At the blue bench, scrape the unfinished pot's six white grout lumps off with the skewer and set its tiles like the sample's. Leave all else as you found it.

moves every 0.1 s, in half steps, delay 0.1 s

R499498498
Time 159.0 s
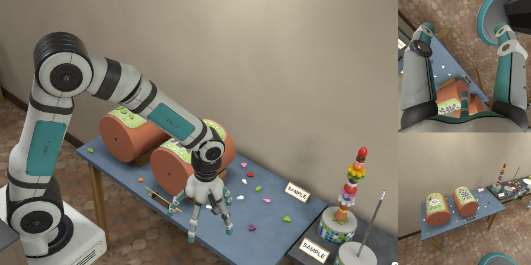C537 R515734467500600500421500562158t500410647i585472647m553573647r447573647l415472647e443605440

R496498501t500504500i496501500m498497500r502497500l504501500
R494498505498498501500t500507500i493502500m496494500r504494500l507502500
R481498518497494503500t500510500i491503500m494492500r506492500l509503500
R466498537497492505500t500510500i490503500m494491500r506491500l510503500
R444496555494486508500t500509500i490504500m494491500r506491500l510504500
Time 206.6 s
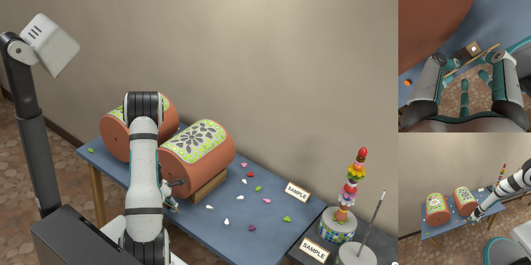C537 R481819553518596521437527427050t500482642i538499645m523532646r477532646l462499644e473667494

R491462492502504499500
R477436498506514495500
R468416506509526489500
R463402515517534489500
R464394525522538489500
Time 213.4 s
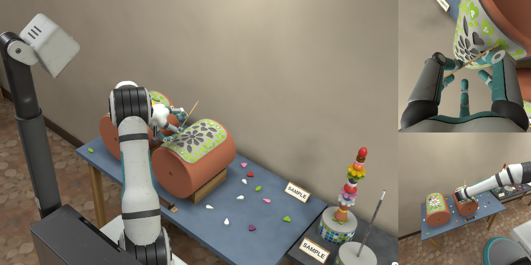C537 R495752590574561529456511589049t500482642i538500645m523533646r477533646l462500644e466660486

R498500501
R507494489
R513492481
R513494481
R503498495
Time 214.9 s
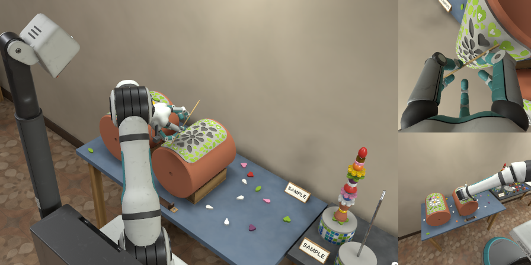C537 R497749587574560529456511589049t500482642i538500645m523533646r477533646l462500644e467658484

R509506482
R509504482
R511500483
R512500480
R512500480
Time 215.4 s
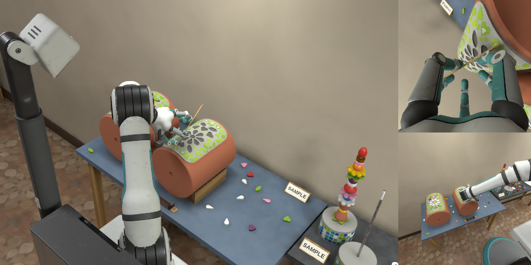C537 R499751583574560529456511589049t500482642i538500645m523533646r477533646l462500644e469656481

R508500485
hold
hold
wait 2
R499498508
R498498520
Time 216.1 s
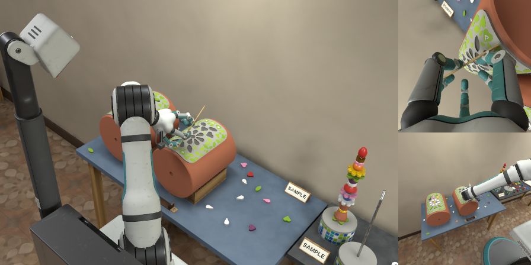C537 R501751581574561529456511589049t500482642i538500645m523533646r477533646l462500644e469654480

R495498522
R493500516
R498500501
R507498489
R513498481
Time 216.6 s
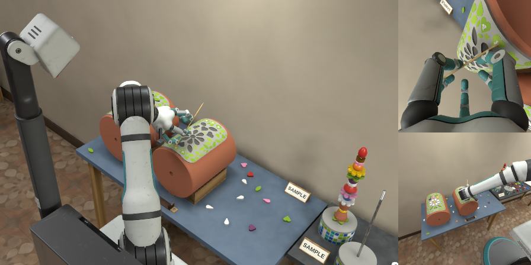C537 R500751585574561529456511589049t500482642i537499645m523533646r477533646l462500644e469657483

R513500481
R505500493
R495498507
R489498515
R489498515
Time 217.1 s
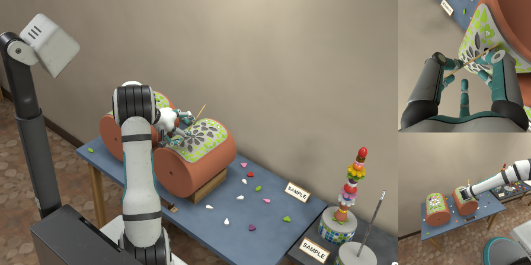C537 R501751583574561529456511589049t500482642i538499645m523533646r477533646l462501644e469656482

R498498501
R508498488
R513500481
R511500483
R503500495
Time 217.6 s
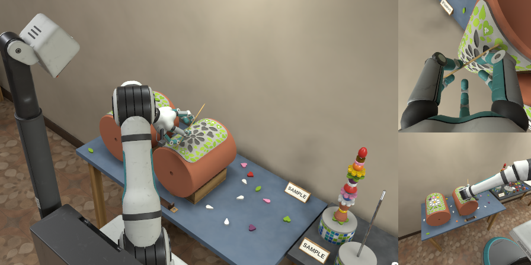C537 R501751584574561529456511589049t500483642i538500645m523533646r477533646l462500644e469656482

R495498507
R490498513
R490498513
R498498501
R507498489
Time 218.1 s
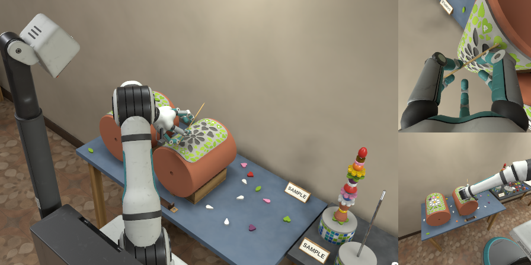C537 R501751585574561529456511589049t500482642i538499645m523533646r477533646l462501644e469657483

R513498481
R513500481
R503500495
R494498508
R489498515
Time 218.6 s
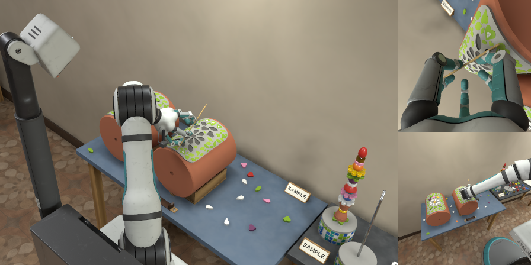C537 R502751583574561529456511589049t500482642i538499645m523533646r477533646l462501644e470656481

R490498513
R498498501
R507498489
R511498483
R513500481
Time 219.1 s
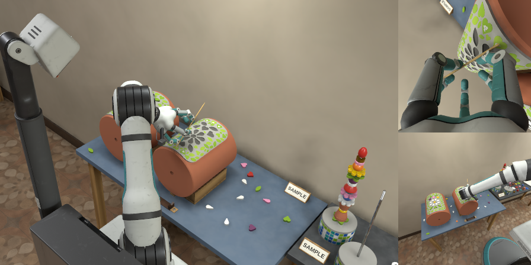C537 R501751585574561529456511589049t500482642i538500645m523533646r477533646l462501644e469656482

R505498493
R495498507
R489498515
R489496515
R497494505
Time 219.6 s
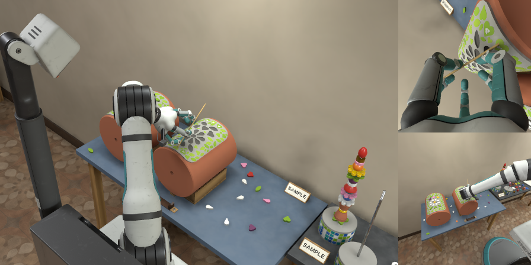C537 R502751585574561529456511589049t500482642i538499645m523533646r477533646l462501644e469657483

R505488496
R511486485
R513490481
R515498480
R514504483
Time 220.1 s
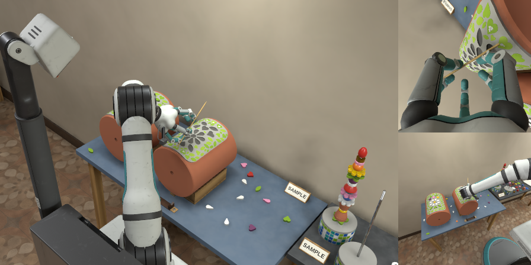C537 R503749584574560529456511589049t500482642i538499645m523533646r477533646l462501644e470655481

R511508485
R508510488
R508508488
R510506484
R512504480
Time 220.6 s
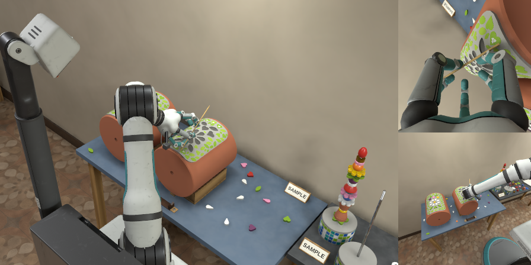C537 R505751581574560529456511589049t500482642i538500645m523533646r477533646l462501644e471654480

R512504480
R507502486
hold
hold
R495496504
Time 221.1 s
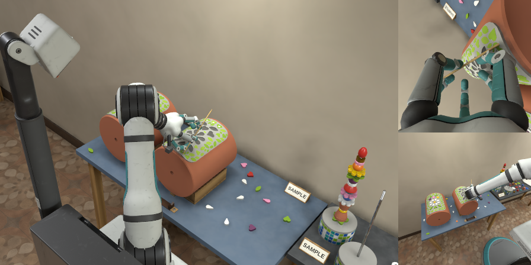C537 R508752578574560529456511589049t500482642i538499645m523533646r477533646l462501644e472653479

R491496511
R487494516
R490494513
R498498501
R505502488
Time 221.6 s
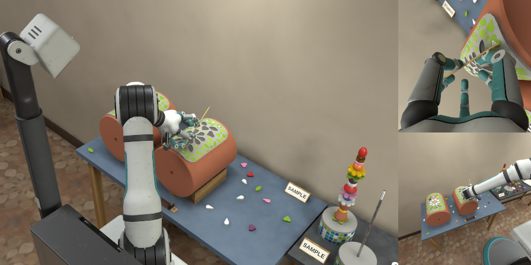C537 R505752581574560529456511589049t500482642i538499645m523533646r477533646l462501644e471655480

R512504480
R512506480
R508504485
hold
hold
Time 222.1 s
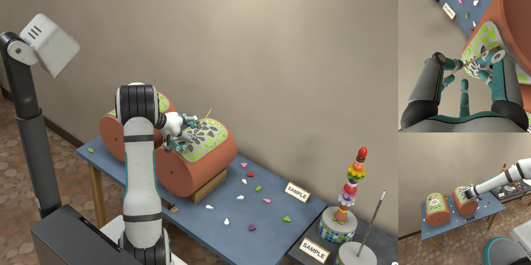C537 R507752578574561529456511589049t500483642i538500645m523533646r477533646l462501644e472653479

hold
R499498506
R497496515
R494494518
R493494514
R498498501
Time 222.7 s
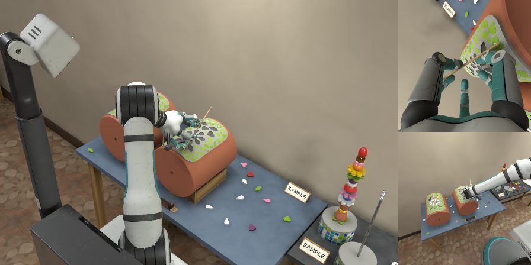C537 R507752581574561529456511589049t500482642i538499645m523533646r477533646l462501644e472654480

R507502489
R511504483
R513506481
R505502493
R497496505
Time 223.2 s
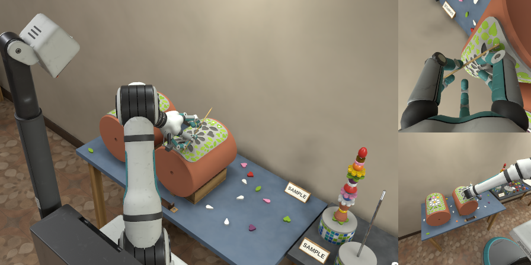C537 R508752580574561529456511589049t500483642i538500645m523533646r477533646l462501644e472654480

R492494512
R490494513
R498498501
R508502488
R513504481
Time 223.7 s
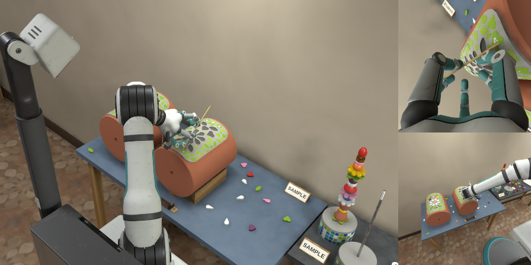C537 R506752582574561529456511589049t500483642i538499645m523533646r477533646l462501644e471655481

R513506481
R505502493
R497496505
R490494513
R490494513
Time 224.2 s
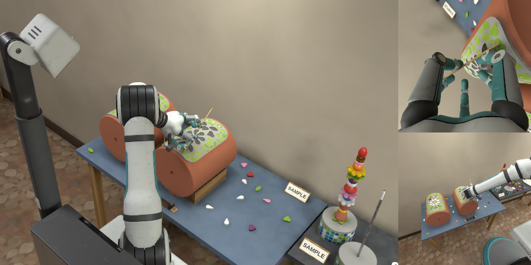C537 R508752580574561529456511589049t500483642i538499645m523533646r477533646l462501644e472654480

R498498501
R508502488
R513504481
R513506481
R505502493
